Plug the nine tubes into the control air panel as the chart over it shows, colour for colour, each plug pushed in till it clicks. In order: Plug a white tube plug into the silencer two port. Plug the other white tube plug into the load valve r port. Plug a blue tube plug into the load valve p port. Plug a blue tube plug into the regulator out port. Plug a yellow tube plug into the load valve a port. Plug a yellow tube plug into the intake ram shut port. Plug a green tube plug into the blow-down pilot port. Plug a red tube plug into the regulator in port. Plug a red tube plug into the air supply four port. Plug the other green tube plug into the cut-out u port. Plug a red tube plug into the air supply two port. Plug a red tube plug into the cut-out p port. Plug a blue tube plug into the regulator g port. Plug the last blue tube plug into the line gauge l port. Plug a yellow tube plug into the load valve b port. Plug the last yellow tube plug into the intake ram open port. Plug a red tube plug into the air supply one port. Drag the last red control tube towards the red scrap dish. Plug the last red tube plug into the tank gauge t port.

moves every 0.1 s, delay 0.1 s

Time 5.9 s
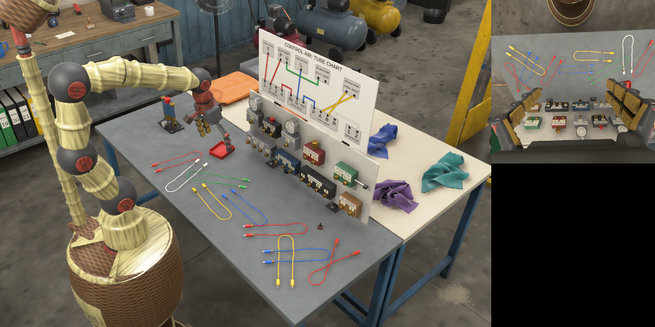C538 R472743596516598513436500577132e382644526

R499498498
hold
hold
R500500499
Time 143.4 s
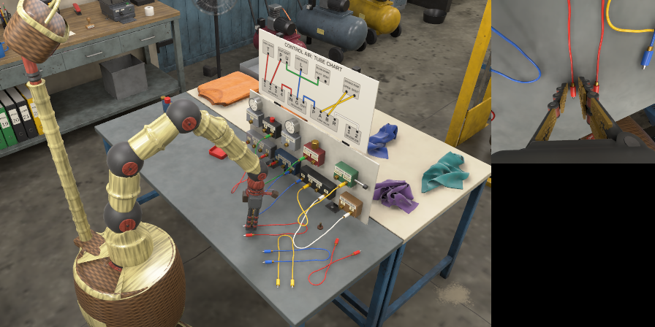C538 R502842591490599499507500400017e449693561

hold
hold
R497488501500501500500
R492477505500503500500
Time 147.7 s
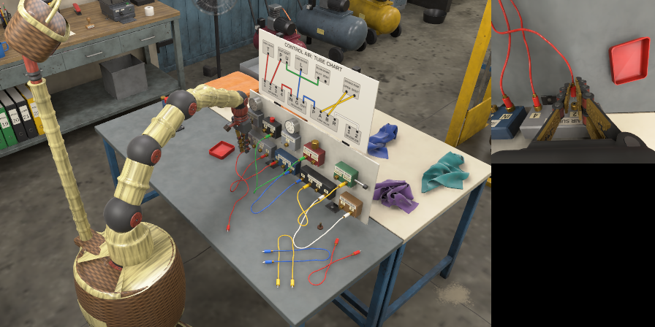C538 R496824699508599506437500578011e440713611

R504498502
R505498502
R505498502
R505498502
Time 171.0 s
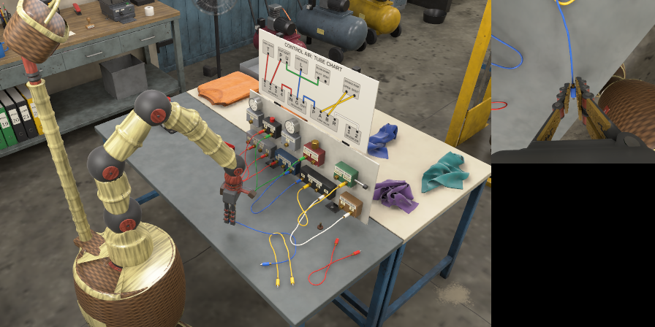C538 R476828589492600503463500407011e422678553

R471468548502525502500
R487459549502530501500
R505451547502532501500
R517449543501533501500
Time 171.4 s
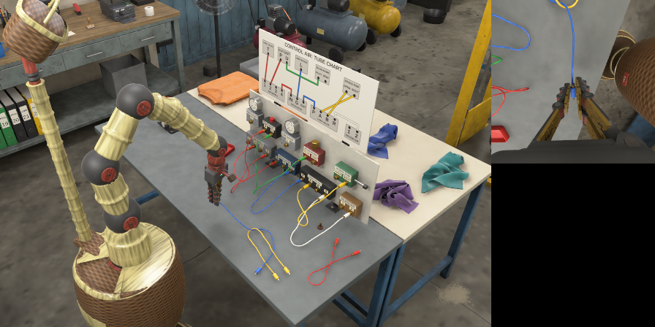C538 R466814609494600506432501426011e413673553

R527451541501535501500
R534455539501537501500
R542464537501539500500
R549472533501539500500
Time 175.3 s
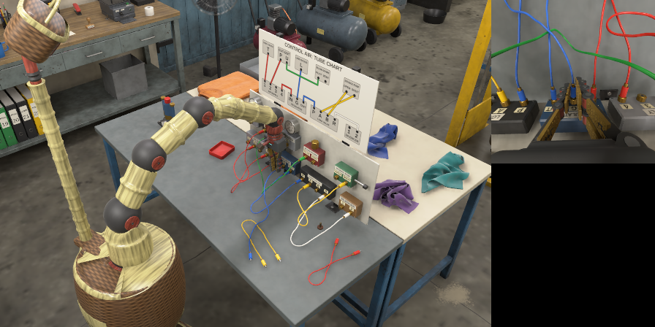C538 R531824661507600506437500577011e457709592

hold
hold
R501497501
R499498499
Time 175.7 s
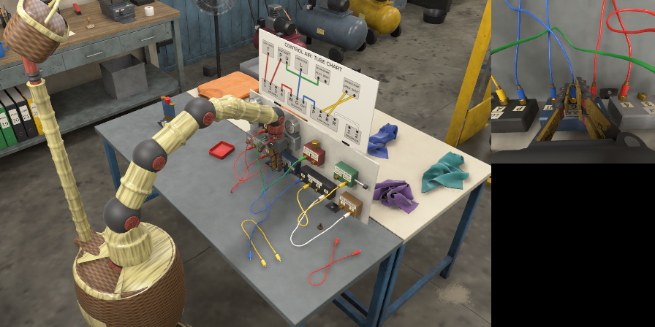C538 R532824661507600506436500577011e458710593

hold
R499497498
hold
hold
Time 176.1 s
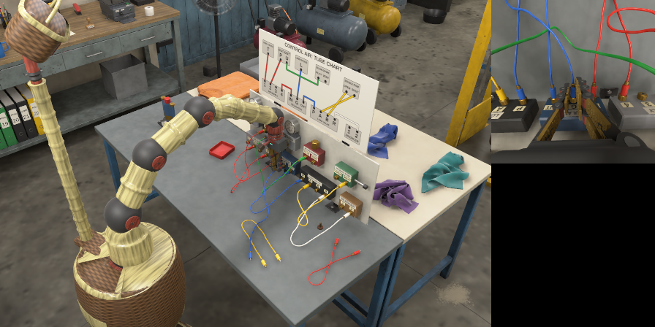C538 R532824661508599507437500577011e457708592

R499497499500500500515
hold
hold
hold
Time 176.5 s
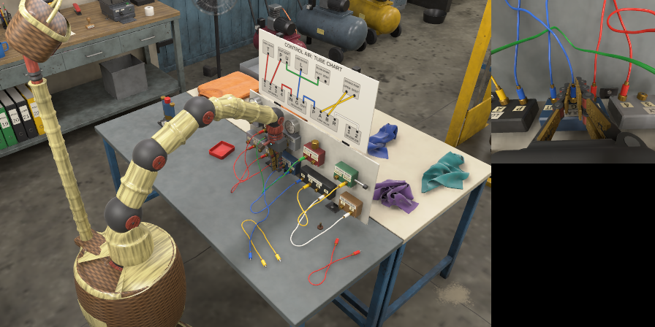C538 R532823661508599507436500577014e457708592

R499499499
hold
R496495496
R490488491
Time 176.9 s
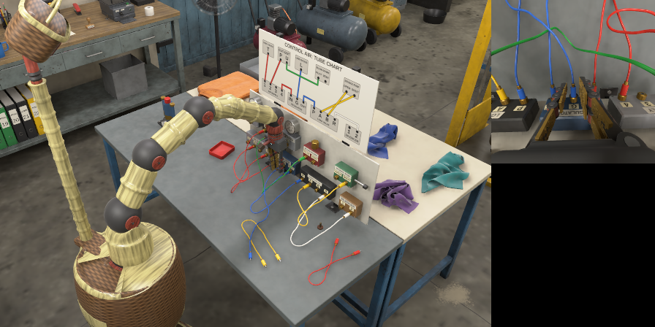C538 R532823661508599507436500577026e456708591

R484474485
R479458480
R478445476
R478440474500501500500
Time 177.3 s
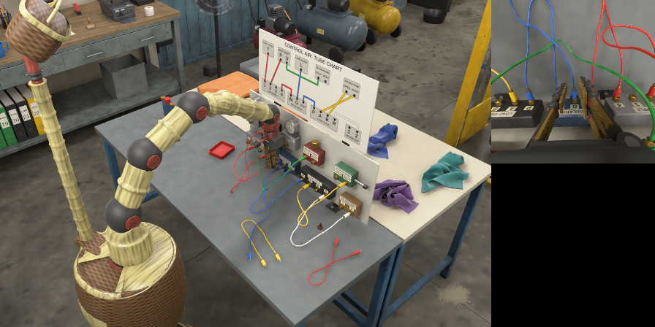C538 R525812655509599507436500577026e448695583

R480445467499508500500
R481457456499518501500
R482477446499528501500
R485498441500535501500
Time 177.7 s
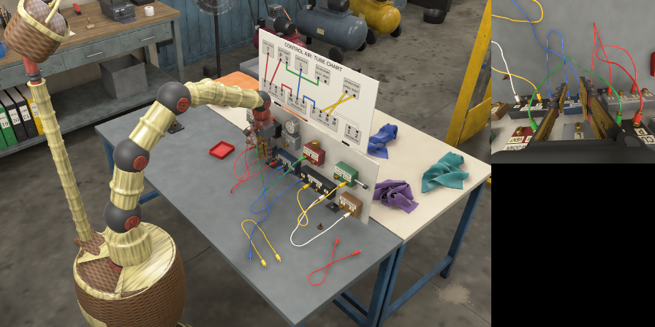C538 R517792640510599506450500587026e436681570

R487513441500539501500
R489520441499540501500
R489521442499540501500
R489521443499539501500
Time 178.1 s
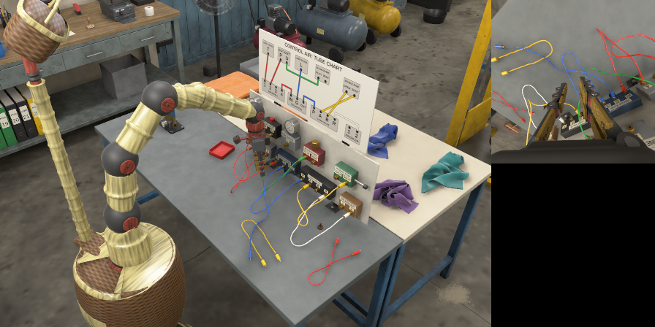C538 R512798616511599500502499600026e430677560

R489520443500539500500
R488521442499540500500
R488521442499540500500
R489521443499539500500
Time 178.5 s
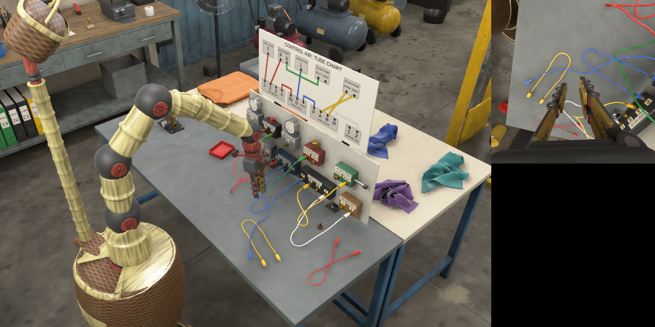C538 R508807593509599495555499583026e428676553

R489521443499539500500
R489522443499539500500
R488526445499538500500
R489532448500537500500
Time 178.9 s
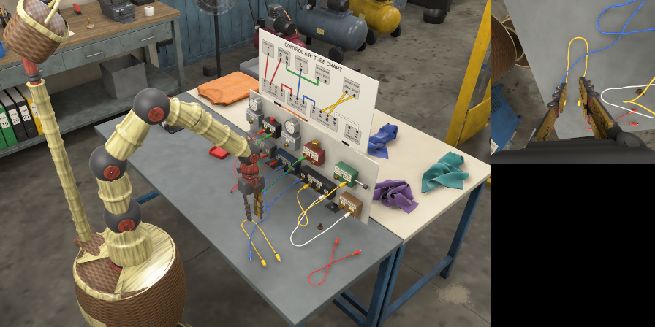C538 R503817570504599491591500542026e429677547

R491537458500530500500
R494539472499519500500
R497534487498509499500
R498524496499503499500
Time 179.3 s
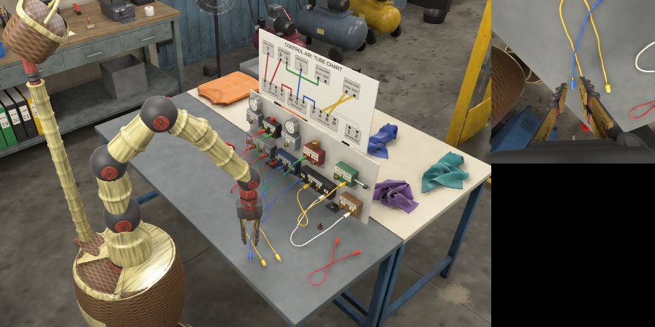C538 R500832554500600490600501506026e437683545

R499513500
hold
hold
hold
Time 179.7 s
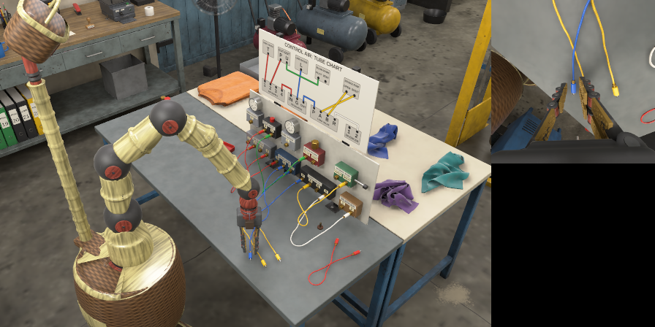C538 R500838554501599490600500505026e440685545

hold
R499499500
R499501499503501500500
R499503498506502500500
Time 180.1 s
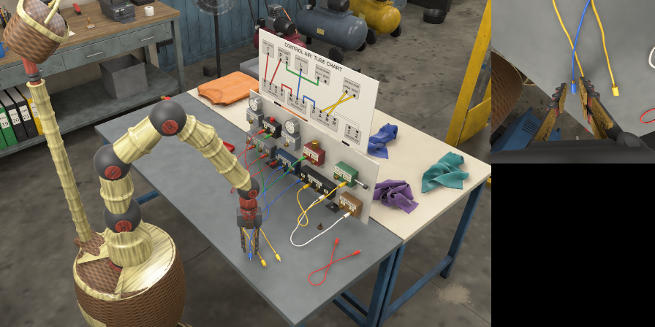C538 R500838554501600491600500504026e440685545

R500504497508502500500
R500504498506502500500
R499504500503501500500
R499504501
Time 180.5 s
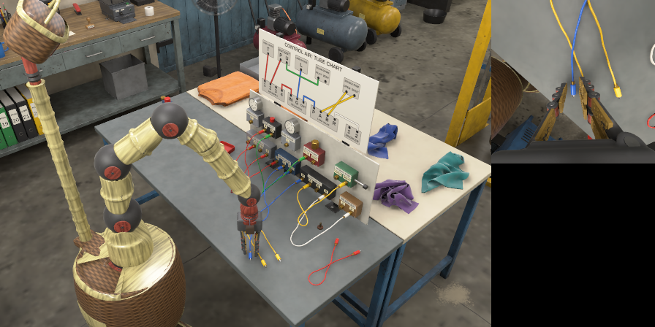C538 R501840553500600499600500502026e441685543

R499504500
R499502499
hold
hold
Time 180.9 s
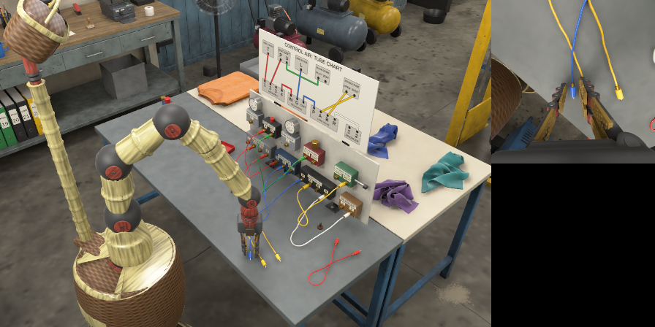C538 R501842553500600499600500502026e442686543

R498499500
hold
hold
hold
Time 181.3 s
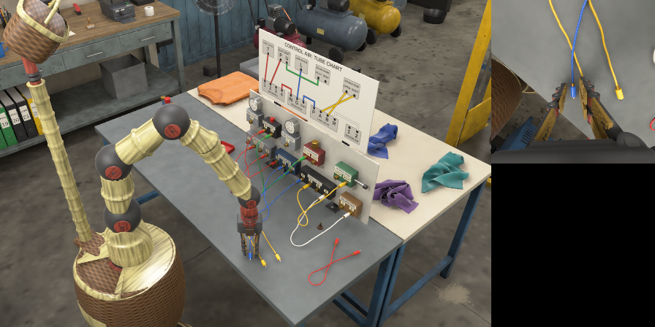C538 R501842554500600499600500502026e442686543

R498499500
hold
hold
hold
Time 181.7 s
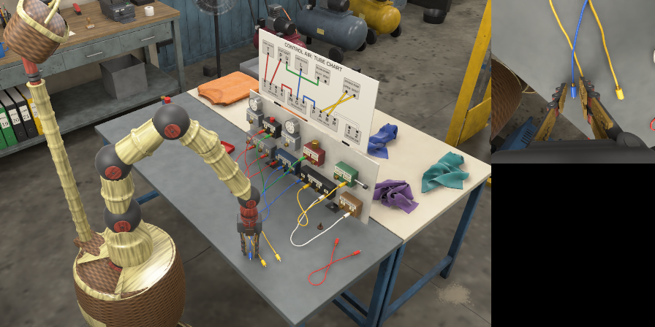C538 R500842554500600499600500502026e442686543

R499499500500500500474
hold
hold
hold
hold
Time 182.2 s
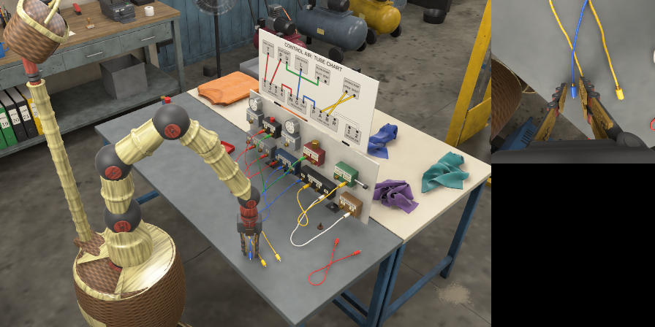C538 R501842554500600499600500502023e442686543

hold
hold
hold
hold
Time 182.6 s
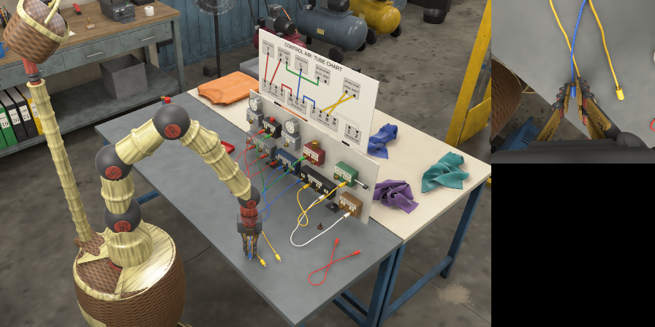C538 R500842554500600499600500502012e442686543

hold
hold
hold
hold
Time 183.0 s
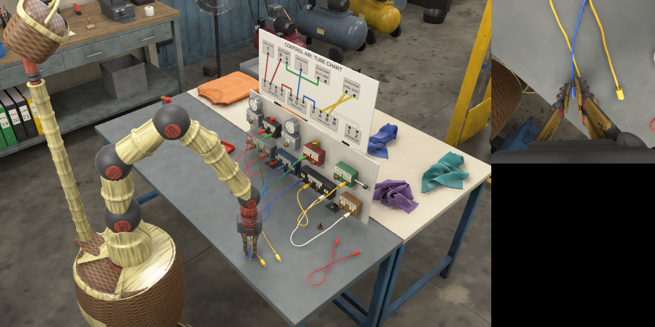C538 R501842554500600499600500502011e442686543

hold
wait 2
R498487500
R499474501500499500500
R500456506500495500500
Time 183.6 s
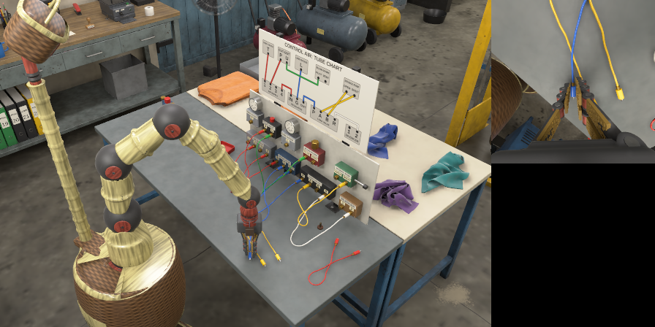C538 R500837554501600499600499502011e439684542

R502445512499491500500
R504440523498483500500
R506442534498475501500
R509446543497468501500
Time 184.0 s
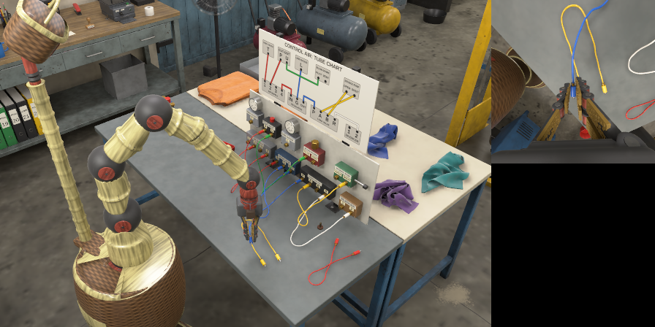C538 R502818560502600498598499520011e426676543

R511450548497464500500
R511452550498463499500
R511452550499462499500
R511454551499461499500
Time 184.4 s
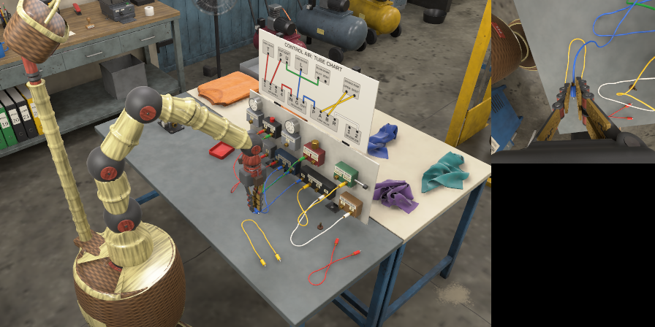C538 R506798580505600495577500564011e422672547

R511459553499461499500
R512467556500461499500
R513476559500460500500
R513486561501460502500
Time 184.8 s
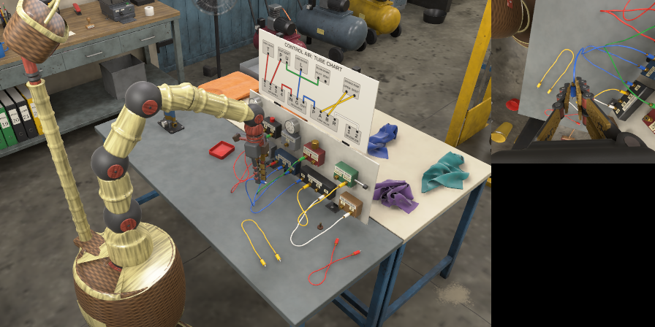C538 R511782602509600497531501595011e425673554

R514495563501460503500
R514501563501460503500
R515505564500461503500
R517509563500463503500
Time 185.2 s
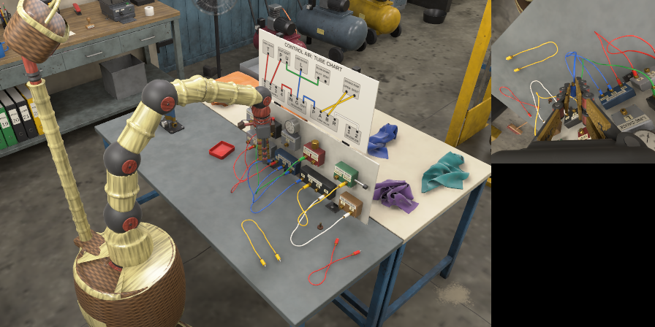C538 R517781628505600500475501597011e437680568

R520513559500468503500
R521517548500477502500
R522518535501486500500
R517514522501493499500
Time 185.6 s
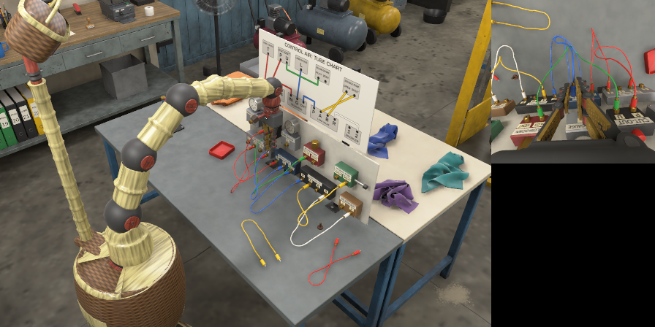C538 R526787650500600499439501579011e450694583

R512509511501498499500
R506504504
hold
hold
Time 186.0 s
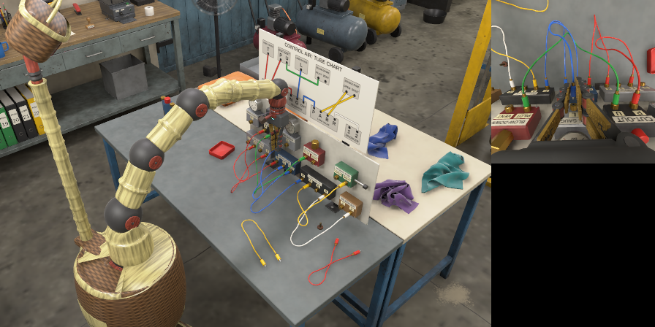C538 R530790655501600500436500577011e453698586

hold
hold
hold
R500498499
R500498498
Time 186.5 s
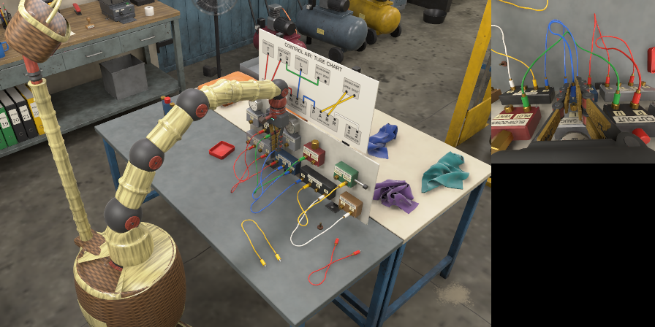C538 R530791655501600500437500577011e453698586

hold
hold
hold
R500498501
R502498502
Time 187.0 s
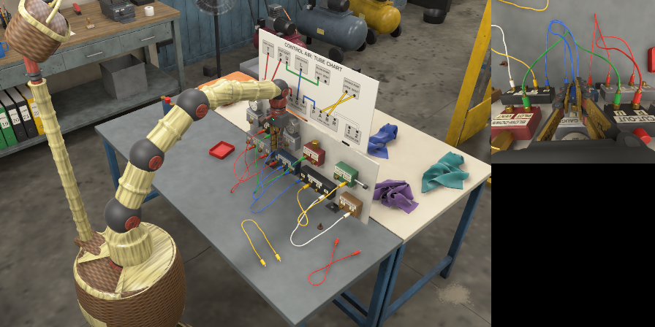C538 R531791655501600500437500577011e453698586

R503498503
R503498503
R503498503
R504498503
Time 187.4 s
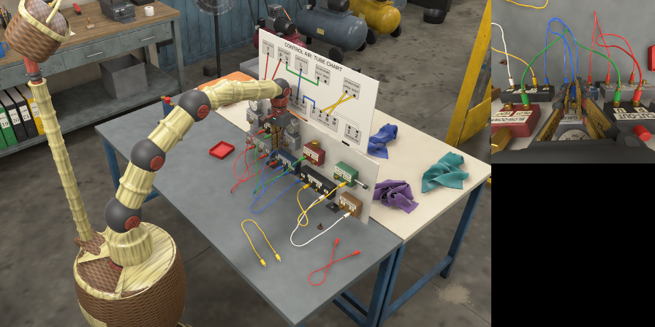C538 R532790657501600500437500577011e454700587

R504498503
R504498503
R504498503
R505497503
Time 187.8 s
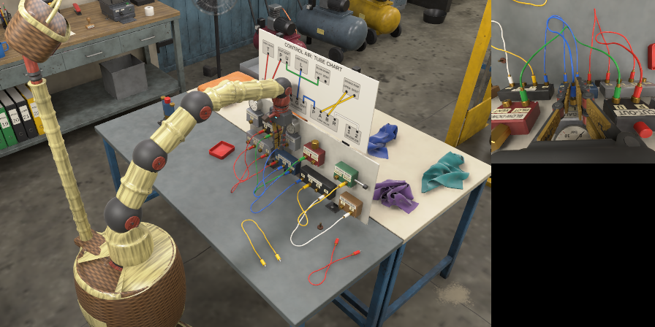C538 R534790658500600500436500577011e456702589

R506497504
R507497505
R507497505
hold
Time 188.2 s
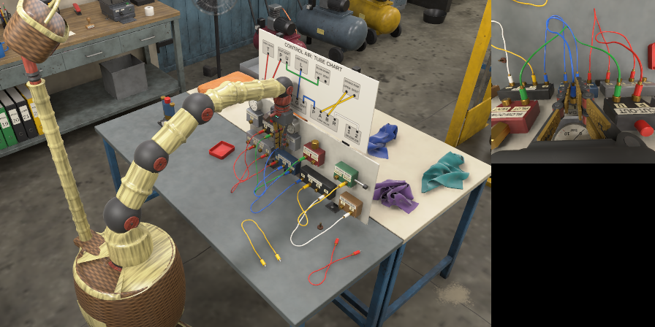C538 R535790659499600499437500577011e458705591

hold
hold
R501497500
R499498498
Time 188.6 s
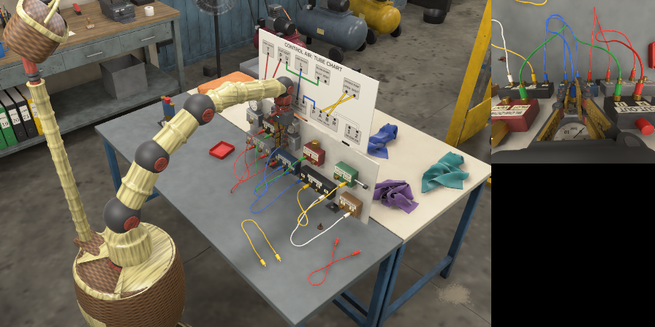C538 R535790659500600499437500577011e458705590

hold
hold
R499497498500500500515
hold
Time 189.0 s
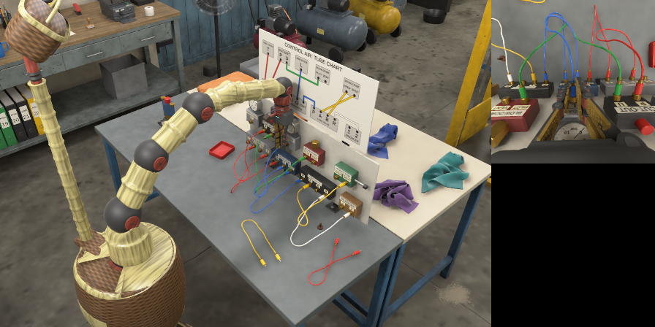C538 R535791659501600500436500577011e457703589

hold
hold
hold
hold
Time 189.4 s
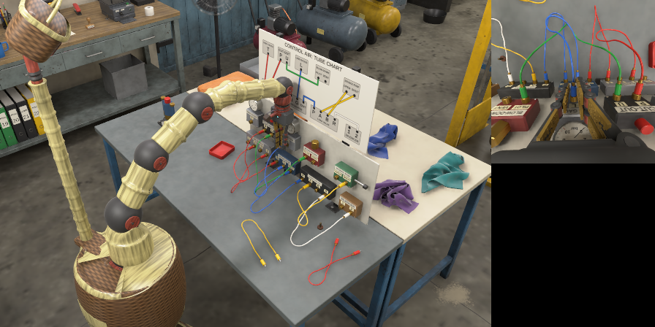C538 R535790659501600500436500577023e457703589

R499499500
hold
R498498499
R492492493
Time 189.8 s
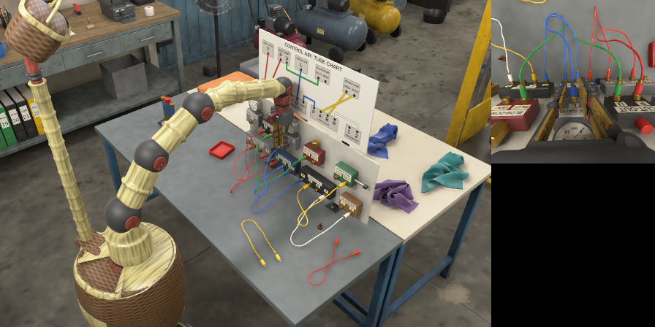C538 R535790659501600500436500577026e457703589

R484485486
R470479475
R458480465501501500500
R453487455500504500500
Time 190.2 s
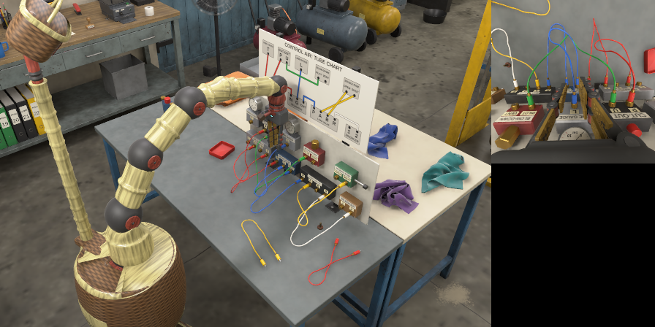C538 R524784650501600501437500577026e446690580

R457496449500509500500
R469509443500518500500
R482517438500526500500
R493523435500532500500
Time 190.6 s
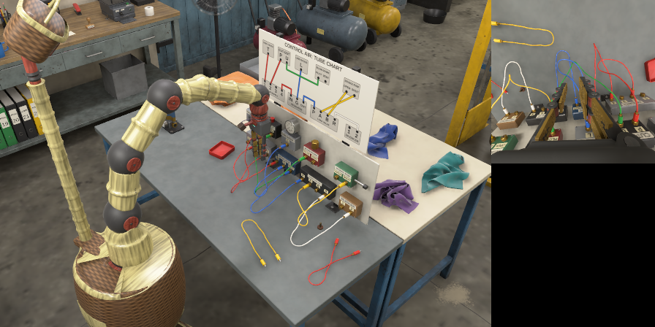C538 R511787627503600502456500590026e433678565

R498525435500535499500
R500526435500537499500
R501526435499537499500
R501526436499537498500
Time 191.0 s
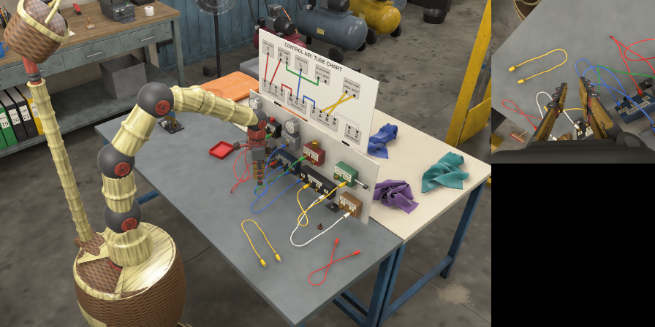C538 R511798601505600500506499600026e429676555

R501526436499536498500
R500526436499536498500
R501526436498537498500
R501527436498537498500
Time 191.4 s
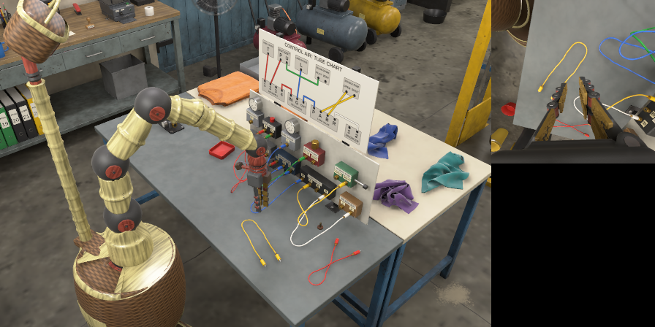C538 R511810574506600497555499583026e430676547

R501528437498536498500
R501532441497534499500
R500537448497530499500
R500540464498521499500
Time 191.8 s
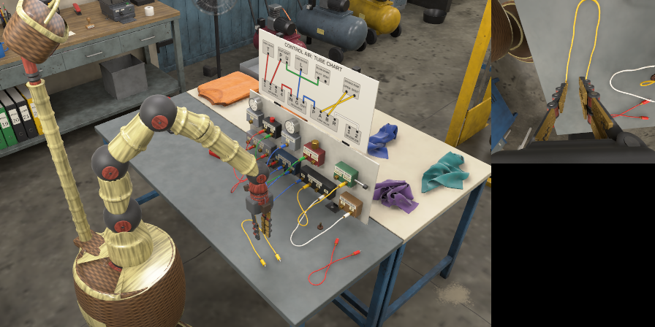C538 R512823550504600492588500548026e436680542

R500539479498512499500
R500530491
R500519498499501499500
R499508500
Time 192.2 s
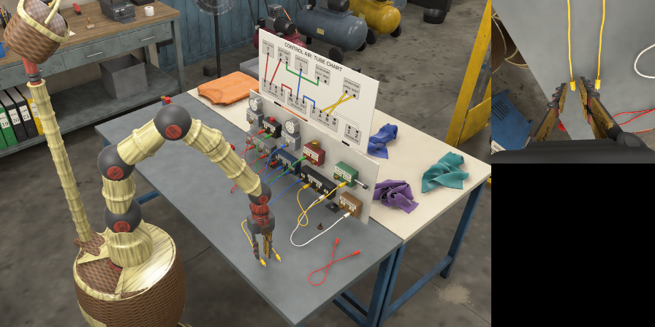C538 R512837545504599490592500538026e445686541

hold
hold
hold
hold
hold
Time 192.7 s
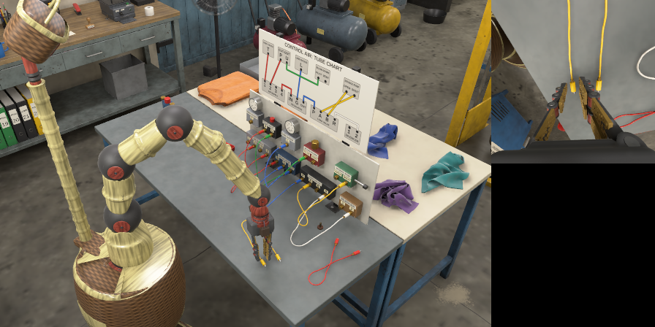C538 R512837545504599490592500538026e445687541

R499498501
hold
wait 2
R498500500500498500500
R498502499500495500500
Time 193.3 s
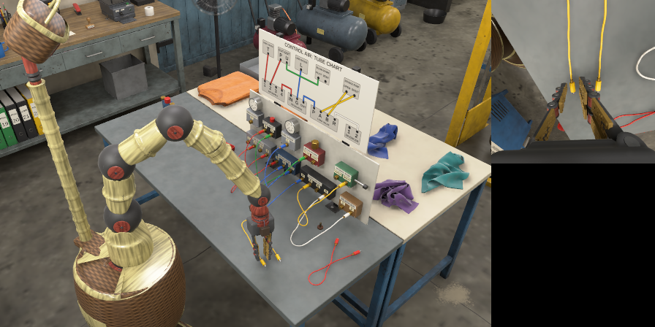C538 R512837545504599490592500538026e445687541

R497503499500493500500
R497504499500495500500
R497504499
R498505500
